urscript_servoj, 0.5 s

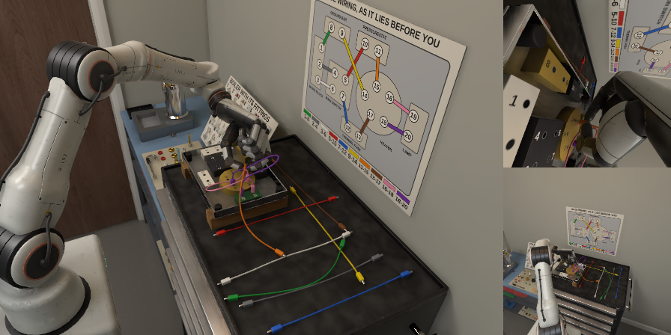R joints -35 35 84 -93 115 22, 576 122 88, -41 -69 -60, 86 -51 0, 0, tips 24 54 154, 26 80 156, 9 63 92, -14 60 82, -31 58 75. Torso joints 527. Base. Camera 238 -651 740, 34 72 -60, 91 -42 0
servoj([-0.6186, 0.6026, 1.4686, -1.6147, 2.0100, 0.3824])
rq_move(255)
set_thumb([0.024, 0.054, 0.154])
set_index([0.026, 0.080, 0.156])
set_middle([0.009, 0.063, 0.092])
set_ring([-0.014, 0.060, 0.082])
set_little([-0.031, 0.058, 0.075])
set_torso([0.527])
set_base([0.000, 0.000, 0.0000])

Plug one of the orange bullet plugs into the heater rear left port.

servoj([-0.6245, 0.6190, 1.4507, -1.6144, 2.0158, 0.3812])
set_thumb([0.025, 0.061, 0.151])
set_index([0.027, 0.073, 0.152])
set_middle([0.009, 0.064, 0.090])
set_ring([-0.015, 0.061, 0.079])
set_little([-0.031, 0.059, 0.073])
set_base([0.000, 0.000, -0.0003])
